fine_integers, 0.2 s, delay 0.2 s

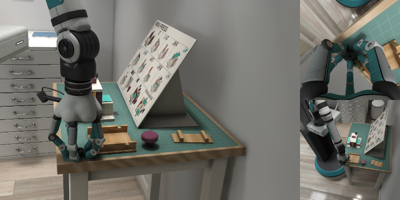R 428 -184 16, 0 0 -100, 95 30 0, 40, tips 0 -28 146, 27 -9 146, 17 22 146, -17 23 146, -26 -8 146. Base. Camera 593 -854 411, -1 94 -35, 100 3 7
42835,-18391,1621,-18525,-25313,-5,3981,0,-2759,14630,2653,-903,14633,1669,2245,14636,-1654,2277,14625,-2640,-833,14632,0,0,0

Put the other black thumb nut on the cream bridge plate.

42891,-18411,1619,-18538,-25328,-11,3157,0,-2359,14630,2253,-703,14632,1369,1945,14636,-1454,1977,14625,-2240,-732,14632,2,3,0
